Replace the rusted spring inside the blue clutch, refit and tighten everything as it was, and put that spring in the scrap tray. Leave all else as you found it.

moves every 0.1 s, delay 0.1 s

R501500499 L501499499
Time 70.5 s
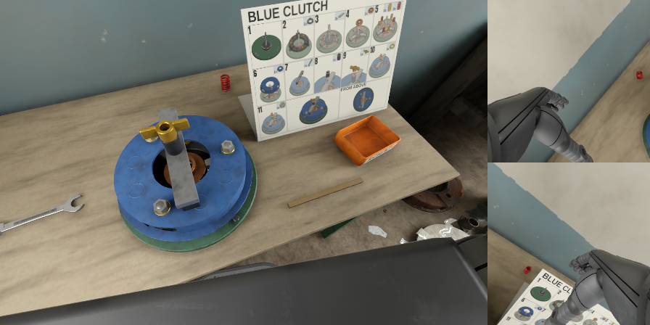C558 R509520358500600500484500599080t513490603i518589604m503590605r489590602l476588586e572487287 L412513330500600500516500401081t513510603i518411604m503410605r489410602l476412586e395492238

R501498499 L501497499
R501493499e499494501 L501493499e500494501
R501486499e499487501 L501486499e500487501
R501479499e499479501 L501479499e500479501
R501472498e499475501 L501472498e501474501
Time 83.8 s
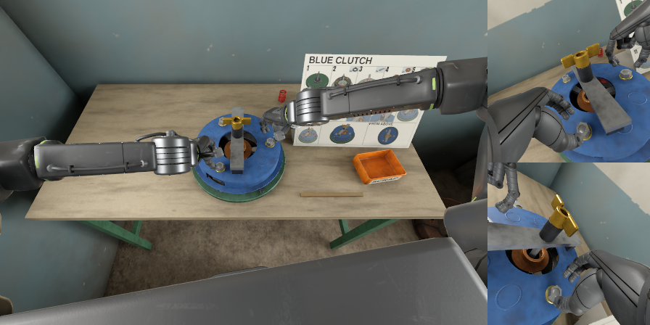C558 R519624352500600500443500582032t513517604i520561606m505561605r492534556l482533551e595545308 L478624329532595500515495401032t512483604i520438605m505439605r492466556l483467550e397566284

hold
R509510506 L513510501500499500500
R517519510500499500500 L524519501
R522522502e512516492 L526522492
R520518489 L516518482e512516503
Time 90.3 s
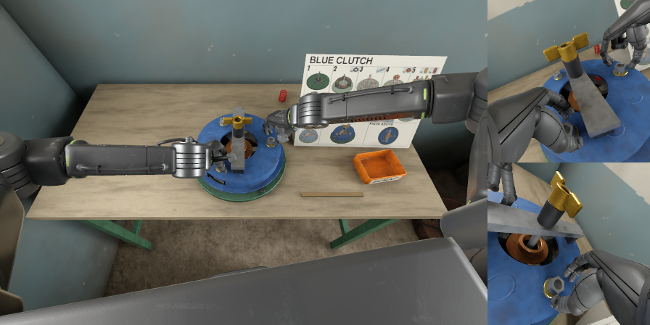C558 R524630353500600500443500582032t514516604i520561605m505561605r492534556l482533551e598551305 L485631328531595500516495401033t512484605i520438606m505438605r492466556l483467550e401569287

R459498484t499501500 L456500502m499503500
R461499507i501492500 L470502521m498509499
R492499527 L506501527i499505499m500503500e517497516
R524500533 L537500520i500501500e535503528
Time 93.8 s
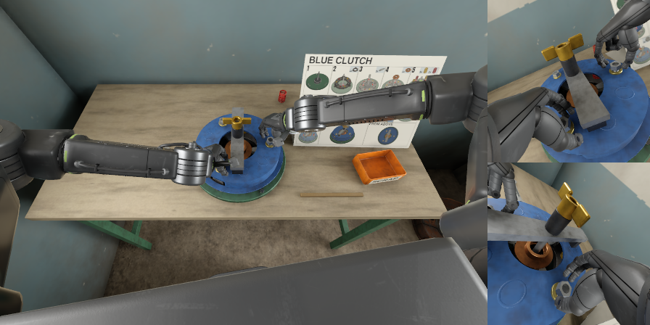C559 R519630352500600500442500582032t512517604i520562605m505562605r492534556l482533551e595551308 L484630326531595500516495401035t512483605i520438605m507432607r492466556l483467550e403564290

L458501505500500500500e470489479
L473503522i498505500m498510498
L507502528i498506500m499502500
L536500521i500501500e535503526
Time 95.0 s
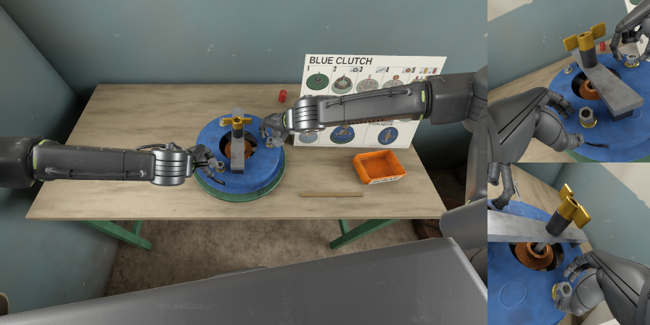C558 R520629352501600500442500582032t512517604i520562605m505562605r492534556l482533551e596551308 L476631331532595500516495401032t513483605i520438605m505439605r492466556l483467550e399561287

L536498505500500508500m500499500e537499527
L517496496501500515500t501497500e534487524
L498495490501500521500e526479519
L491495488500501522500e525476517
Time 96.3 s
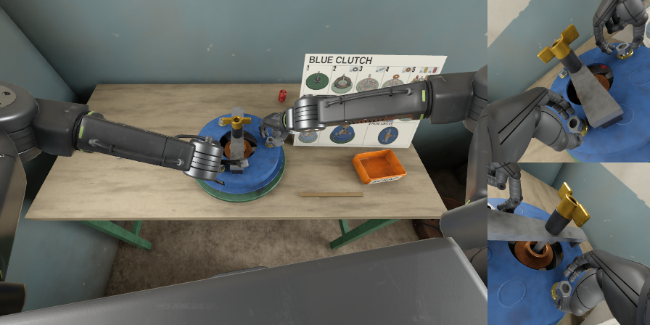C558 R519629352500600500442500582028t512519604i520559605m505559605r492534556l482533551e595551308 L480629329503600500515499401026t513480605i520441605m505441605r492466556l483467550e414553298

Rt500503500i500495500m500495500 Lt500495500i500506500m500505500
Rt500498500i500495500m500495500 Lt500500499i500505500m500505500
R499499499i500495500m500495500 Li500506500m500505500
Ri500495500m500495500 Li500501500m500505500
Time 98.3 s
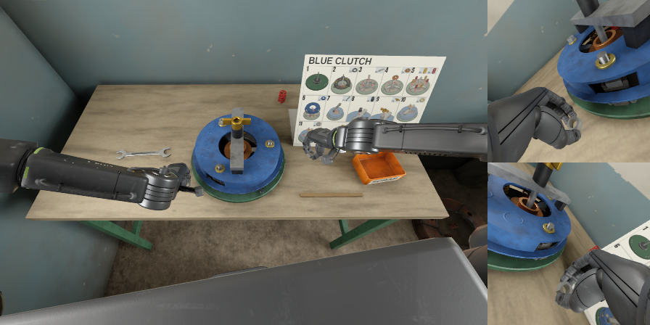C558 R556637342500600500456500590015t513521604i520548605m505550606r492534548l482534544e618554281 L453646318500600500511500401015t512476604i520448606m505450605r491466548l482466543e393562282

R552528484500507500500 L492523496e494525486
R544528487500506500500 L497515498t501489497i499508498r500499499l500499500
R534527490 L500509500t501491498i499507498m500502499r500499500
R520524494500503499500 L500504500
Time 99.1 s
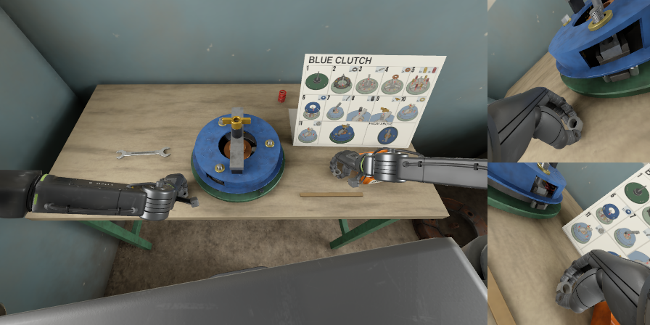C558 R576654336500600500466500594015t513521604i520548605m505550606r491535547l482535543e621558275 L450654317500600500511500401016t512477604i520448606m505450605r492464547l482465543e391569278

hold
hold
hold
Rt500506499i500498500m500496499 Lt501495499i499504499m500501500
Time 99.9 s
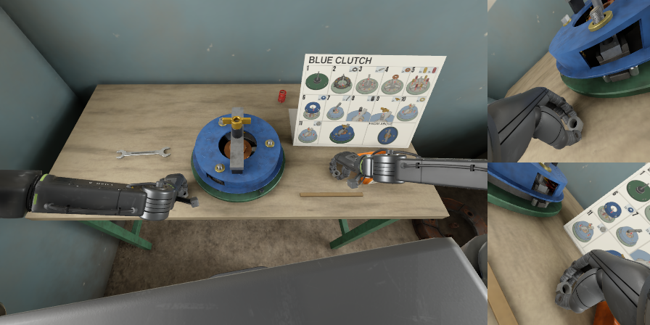C558 R576654336500600500466500594018t513519605i520549606m506552606r491535547l482535543e621557274 L451654317500600500511500401018t512479605i520446606m505449605r492464547l482465543e391569278

R499474499t500498500i500503500m500503500 L500483500t500502500i500497500m500497500
R499467499t500493500i500511500m500511500r500499503l500500501 L503475506500501499500t500506500i500492500m500491500r500500501l500502502
R499464499t500490500i500515500m500514500l500498504 L506467515500501498500t501504500i500493499r500502505l500501502e499479506
R499473499t500493500r501498504l500499503 L511460524500502496500t501502500r500501504l500502505e501473509
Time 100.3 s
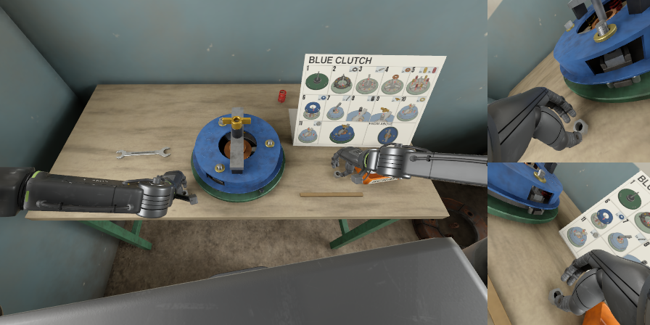C558 R576645336500600500466500594031t513515604i520557605m506559606r491534549l482535544e623554269 L451648319501600500511500401029t512482605i520440606m505442605r492464548l482466544e390564279

R499485499t500498500r500500505l501498503 L514456531499502495500l500500503e504469512
Rr500500504l501499503 L518457537499503494500r500500502l500500502
Ri500501500 L519462542499503493500i500501500l501500501
Rr500500502 L522472547499504492500r500500502l500500501
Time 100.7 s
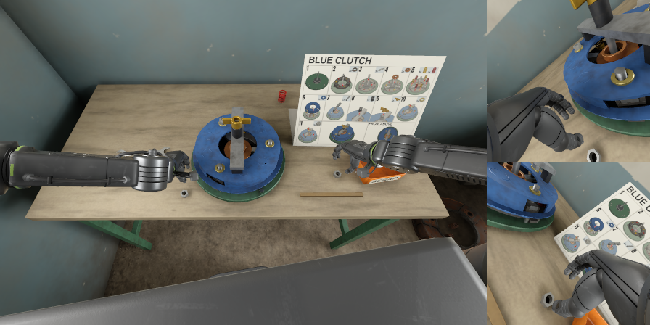C558 R576640336500600500466500594043t513511604i520567605m506567606r492534554l482533548e624553267 L456634330506600498508498400033t513483605i520438605m505439605r492465552l481466548e392555283

Rl500500501 L524482551499504491500r500500502l500500501
Rl500500501 L525488554499504491500l500500501e528494524
L526491555499504490500e530495524
L525491555499504491500r500500501l501500501
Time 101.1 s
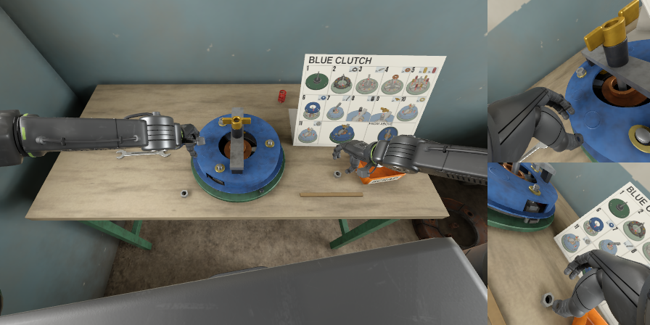C558 R576640336500600500466500594043t512511604i520567605m506567606r492534555l482532550e624553267 L465628347516599496503495400032t513483605i520439605m505439605r492466554l482467549e400552290

L525491554499504491500
L523491550500503492500r500501501
L520493543500503492500
L515495534500502494500
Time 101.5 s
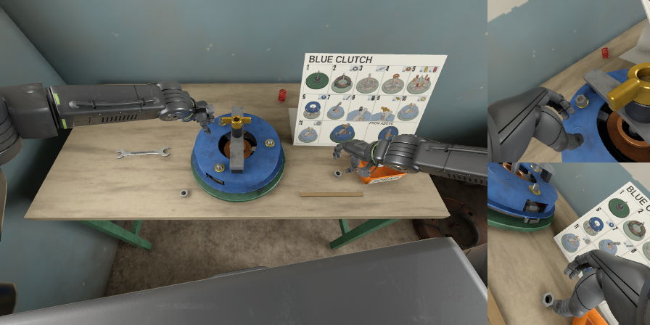C558 R576639336500600500466500594043t512511604i520567605m506567606r492534556l482533550e624553266 L474624365525596493498493400032t513483605i520439605m505439605r492466555l482467550e412552297

L511496526500502495500
L506498515
hold
L500500501
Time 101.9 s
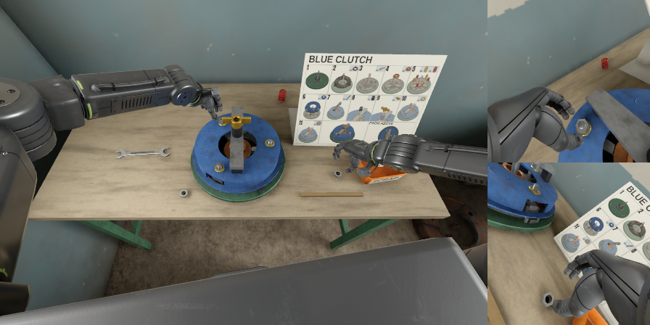C558 R576639336500600500466500594043t512511604i520567605m506567606r492534556l482533550e624553266 L478623374530595491495492400032t513483605i520439605m505439605r492467556l482467550e417554299

hold
hold
hold
L513510498e513505504
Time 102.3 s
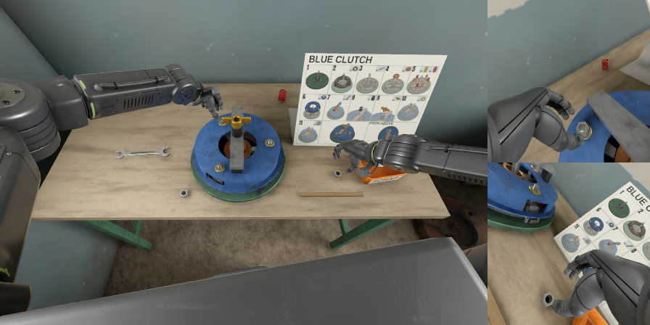C558 R576639336500600500466500594043t512511604i520567605m506567606r492534556l482533550e624553266 L478623374530595492495493400032t513483605i520439605m505439605r492467556l482467550e417554299

L524519496e522511507
L523522486e515509504
L511518479e500506499
L492510480e488501496
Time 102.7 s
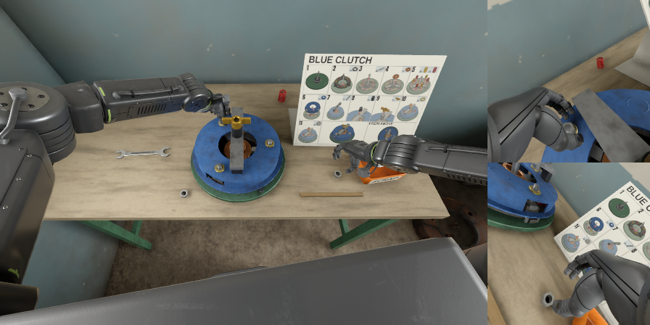C558 R576640336500600500466500594043t512511604i520567605m506567606r492534556l482533550e623553266 L484630371530595492495493400032t513483605i520439605m505438605r492467556l482467550e421557300

L477505488
L467502495
L463503501m497511498
L471503516i498502500m497516498
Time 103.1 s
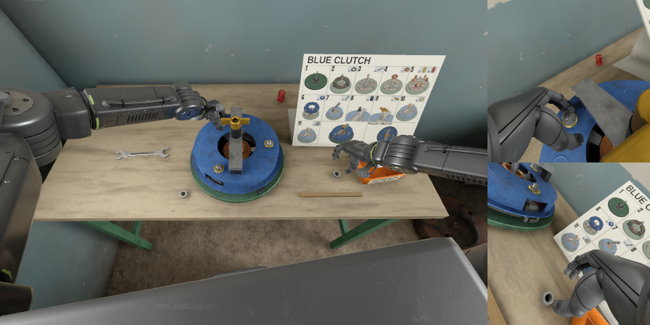C559 R575640336500600500466500594043t512511604i520567605m506567606r492534556l482533550e623553266 L476631369531595492495494400040t513483605i524429606m506432606r492467556l482467550e414557298

L487504529i496510500m498512498
L519501528i498507499m500501500
L542500513i500501500m500497501e542506514
L540498487e519492507
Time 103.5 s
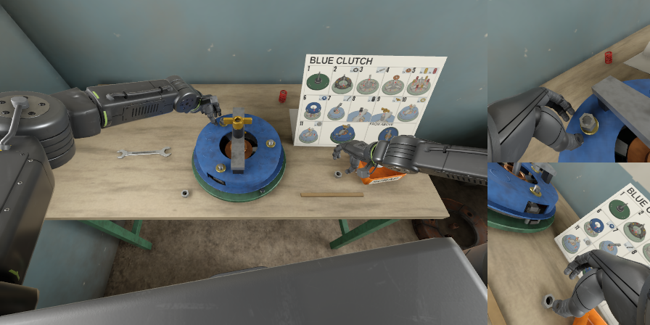C558 R576640336500600500466500594043t512511604i520567605m506567606r492534556l482533550e624553267 L480632377530595491495492400033t510486605i520440605m505440605r492467556l482467550e424560301

L519495469m500498500
L484497470t505494500
L458498485t501498500
L458501511
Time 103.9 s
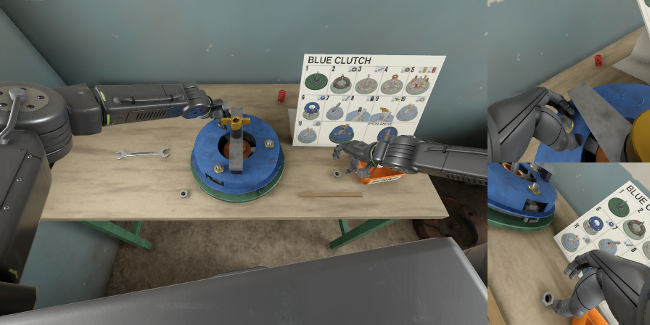C558 R576640336500600500466500594043t512511604i520567605m506567606r492534556l482533550e623553267 L479631370531595492495494400037t513483605i522435606m506431606r492467556l482467550e417556299

L477503528m499509499
L514501526i498506499m500503500e536509512
L541499511e540504513
L540497486i500500499e519491507
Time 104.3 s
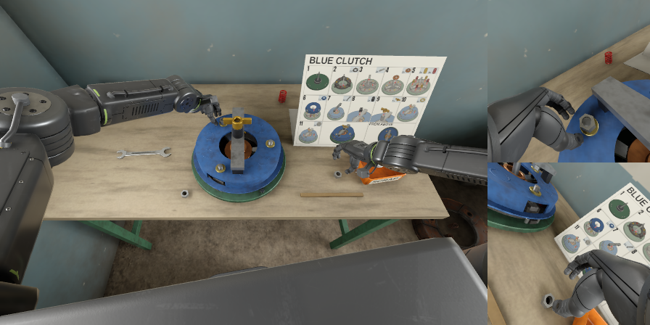C558 R576640336500600500466500594043t512511604i520567605m506567606r492534556l482533550e624553267 L479632377530595491495492400034t509485605i520439605m505439605r492467556l482467550e425558301

L520495468i500499500e492485499
L484497471t506494500e472485492
L457498486t501498500e467490489
L458501511
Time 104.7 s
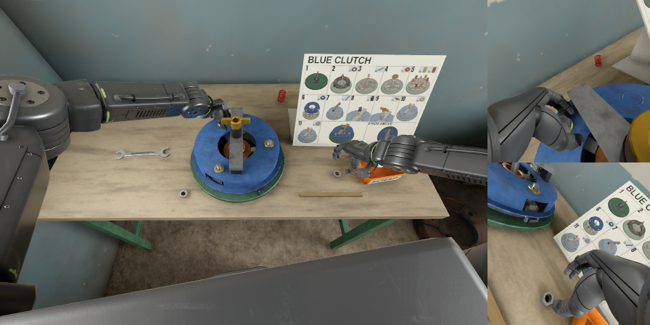C558 R576640336500600500466500594043t512511604i520567605m506567606r492534556l482533550e623553267 L479631370531595492495494400037t513483605i521434606m507431607r492467556l482467550e418554300

L477503527i499504500m498509498
L514502525i499505499m499502499
L540500511i500502500
L539498486m500499500
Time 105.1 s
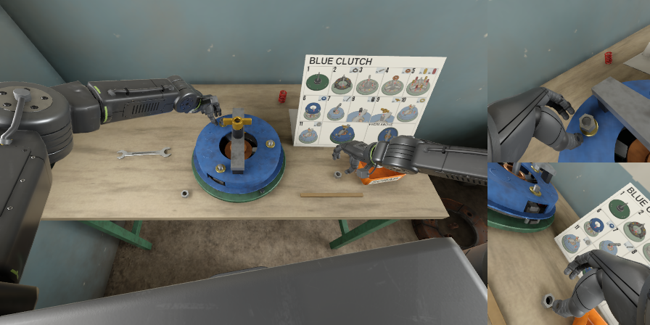C558 R576640336500600500466500594043t512511604i520567605m506567606r492534556l482533550e624553267 L479632377530595491495492400033t509485605i520439605m505439605r492467556l482467550e425558302

L520496468e490491498
L485496471t507495499
L458497486t502499500i500499500
L458500511
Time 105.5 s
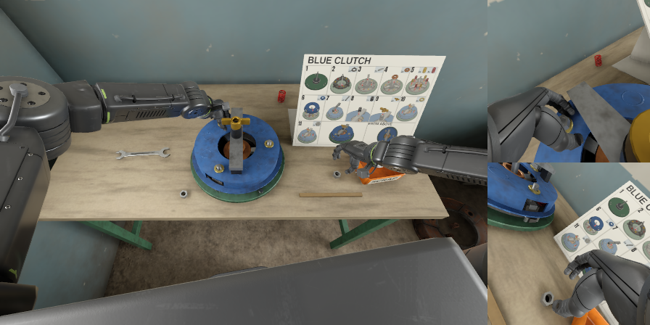C558 R576640336500600500466500594043t512511604i520567605m506567606r492534556l482533550e623553267 L479631370530595492495493400037t513483604i521435606m506430606r492467556l482467550e418555300

L477502527i499504499m499509498
L514501525t499500500m500503500
L541500511
L539498486
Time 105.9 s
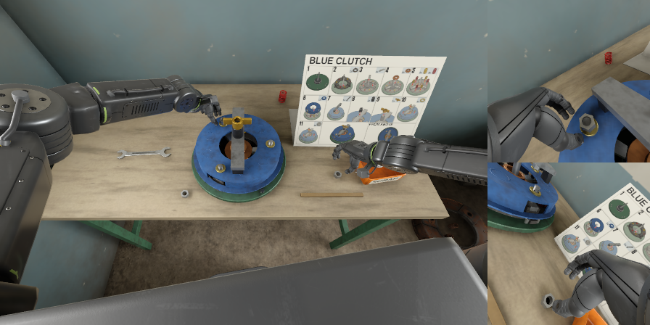C558 R576640336500600500466500594043t512511604i520567605m506567606r492534556l482533550e624553267 L479632377530595491495492400034t509485605i520439605m505439605r492467556l482467550e425558302

L520496468
L483497471t506495500
L457497486t502498500m500499500
L458501511m499502499
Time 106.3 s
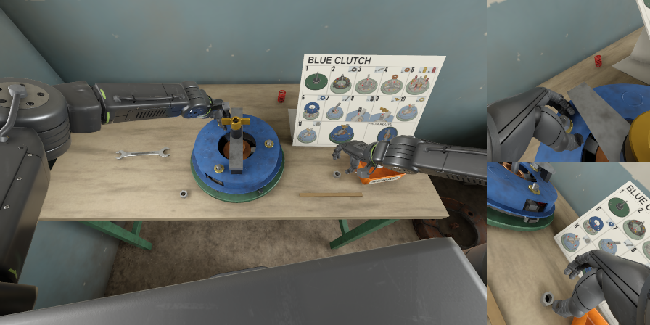C558 R576640336500600500466500594043t512511604i520567605m506567606r492534556l482533550e623553267 L479631370530595492495494400037t513483605i521435605m507431607r492467556l482467550e417555300

L477503527m498509498
L514501525i498505500m500503499
L541500511m500501500
L539498486
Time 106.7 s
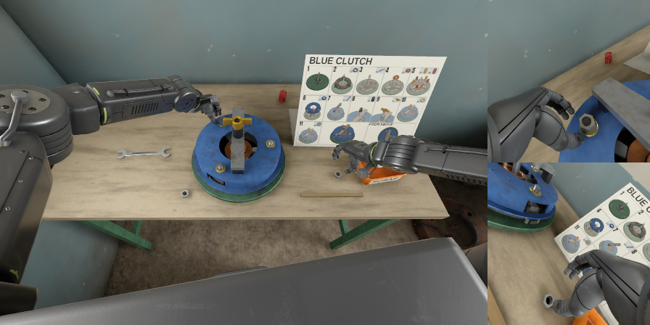C558 R576640336500600500466500594043t512511604i520567605m506567606r492534556l482533550e624553267 L479632377530595491495492400034t509485605i520439605m505439605r492467556l482467550e425558301

L520496468
L483496471
L457497486i500499500
L458500511
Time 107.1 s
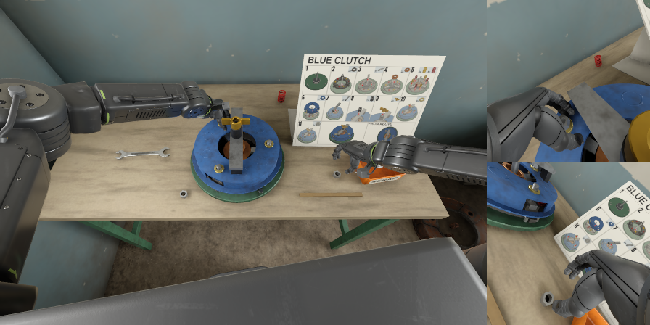C558 R576640336500600500466500594043t512511604i520567605m506567606r492534556l482533550e623553267 L479631370530595492495494400038t513483605i521435606m507431607r492467556l482467550e417555300

L477503528m499509498
L514501526i499506500
L541500511i500502500m499500500
L540498486m500499500
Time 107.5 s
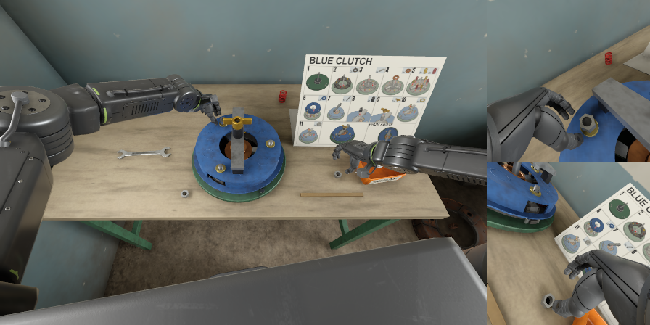C558 R576640336500600500466500594043t512511604i520567605m506567606r492534556l482533550e624553267 L479632377530595491495492400034t509485605i520439606m505439605r492467556l482467550e425559301

L520496468e492485499
L483496471t505495500e472484493
L457498485t501499500e466490489
L458500511e486501495
